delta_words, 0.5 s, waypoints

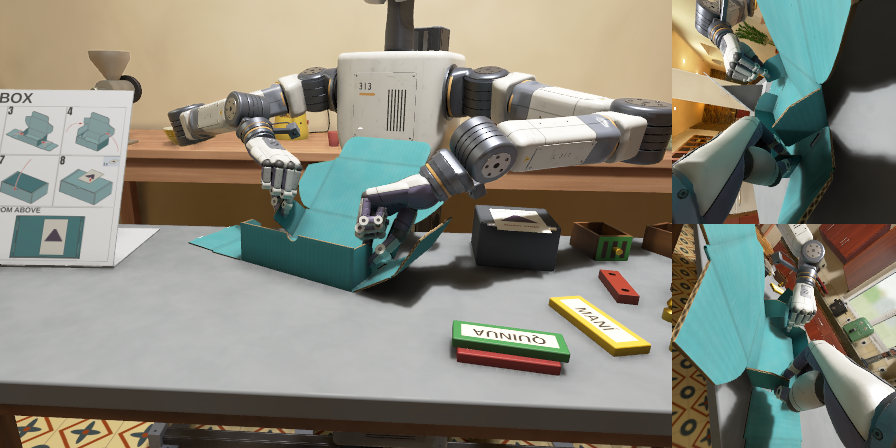R -95 229 794, -1 96 -29, 67 -21 -71, 0, tips 14 38 124, 17 50 125, 6 45 63, -10 42 56, -22 42 51. L 54 254 625, -37 85 -38, 81 10 -58, 0, tips 14 -43 122, 16 -54 126, 6 -45 62, -10 -43 56, -22 -41 51. Base. Camera 287, 0 31 95, 100 -1 0

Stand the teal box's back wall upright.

R left 5 down 13 near 12 tipaway 0 open 1t503520492i504481491m500500500r500500500l500500500 L down 16 near 1 tipaway 1 tipright 1 open 1t505471485i508536479m500500500r500500500l501501500 B500500500
